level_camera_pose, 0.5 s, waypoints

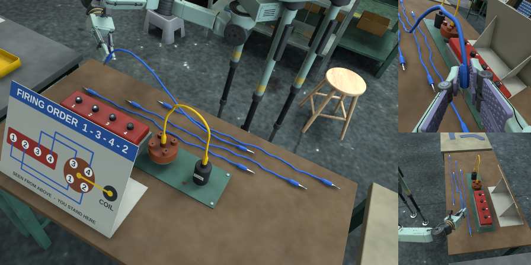R -237 691 920, 36 36 -86, -80 -36 -49, 14. Base. Camera 1742, 10 76 64, 99 -13 0
R441673480536536414420464451014 B500500500

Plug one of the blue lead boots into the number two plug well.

R444664460500503400401485500000
